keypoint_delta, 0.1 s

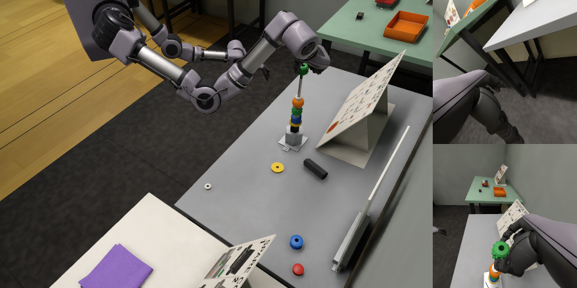R 237 628 902, -20 91 37, 92 5 38, 20, tips 15 22 124, 22 68 126, 5 45 63, -12 43 55, -28 40 51. L 127 1037 1416, 0 100 0, -98 0 -21, 96, tips 15 12 123, 26 -105 124, 5 -106 125, -16 -106 122, -40 -102 103. Base. Camera 1705, -6 73 68, 100 8 0

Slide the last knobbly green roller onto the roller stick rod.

R500503502513501507484499495t503515497i499487496m500500500r500499501l500500500 L500500500 B500500500
